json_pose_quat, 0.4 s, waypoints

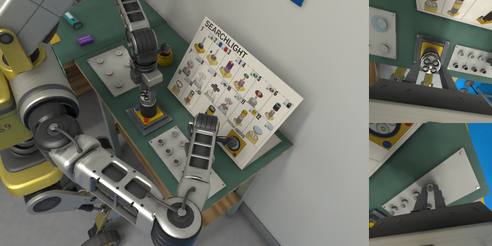R 375 -294 28, 0 0 -100, -28 -96 0, 17. L 326 -44 129, 0 0 -100, 10 -99 0, 47. Base. Camera 89 -610 860, 32 46 -83, 87 -49 6
{"right": {"position": [0.375, -0.294, 0.028], "rotation": [0.001, -0.990, 0.140, 0.003], "gripper": 0.017}, "left": {"position": [0.326, -0.044, 0.129], "rotation": [0.001, -0.999, -0.052, 0.000], "gripper": 0.047}, "base": [0.000, 0.000, 0.000]}

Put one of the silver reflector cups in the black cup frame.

{"right": {"position": [0.374, -0.294, 0.029], "rotation": [0.001, -0.990, 0.140, -0.002], "gripper": 0.014}, "left": {"position": [0.329, -0.041, 0.141]}}
